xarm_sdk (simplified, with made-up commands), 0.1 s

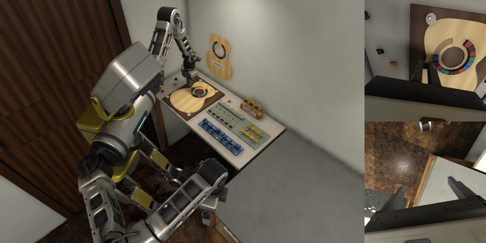R 429 -183 221, 0 0 -100, 0 100 0, 110. L 112 576 43, -6 4 -100, 79 -61 -7, 13. Base. Camera 476 -446 950, -26 60 -76, 95 31 -8
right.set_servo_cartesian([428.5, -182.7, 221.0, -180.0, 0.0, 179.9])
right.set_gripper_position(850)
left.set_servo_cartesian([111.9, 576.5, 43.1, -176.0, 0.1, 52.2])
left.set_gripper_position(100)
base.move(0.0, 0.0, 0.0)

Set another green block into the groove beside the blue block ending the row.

right.set_servo_cartesian([428.3, -182.7, 221.1, -180.0, 0.0, 179.9])
left.set_servo_cartesian([142.3, 585.2, 39.3, -175.1, -0.1, 49.7])
left.set_gripper_position(0)
base.move(-0.1, 0.0, 0.0)
